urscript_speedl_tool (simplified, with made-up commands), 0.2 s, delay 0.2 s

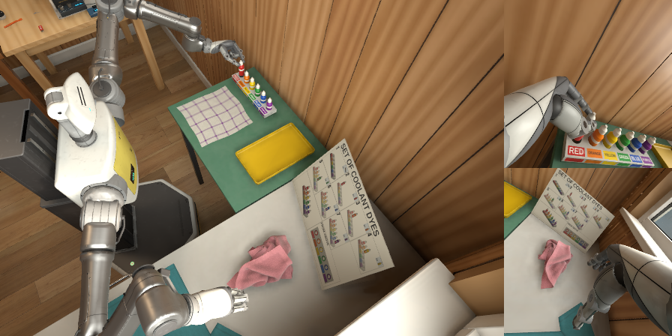R -88 920 90, 0 100 0, 98 0 22, 104, tips 9 -10 133, 25 112 135, 7 113 135, -11 113 131. L -54 1049 1106, 66 44 -61, -70 4 -71, 4, tips 16 -35 134, 17 -63 136, 7 -49 68, -11 -47 60. Base. Camera 1154, 0 88 47, 100 0 0

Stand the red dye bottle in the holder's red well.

right: speedl(in_tool([0.000, 0.000, 0.000, 0.00, 0.00, 0.00]), a=5)
right: rq_move(0)
right: set_thumb([0.000, 0.000, 0.000])
right: set_index([0.000, 0.000, 0.000])
right: set_middle([0.000, 0.000, 0.000])
right: set_ring([0.000, 0.000, 0.000])
left: speedl(in_tool([-0.024, 0.003, 0.013, 0.00, 0.00, 0.00]), a=5)
left: rq_move(255)
left: set_thumb([0.001, -0.005, -0.001])
left: set_index([0.000, 0.000, 0.000])
left: set_middle([0.000, 0.000, 0.000])
left: set_ring([0.000, 0.000, 0.000])
set_base([0.000, 0.000, 0.00])
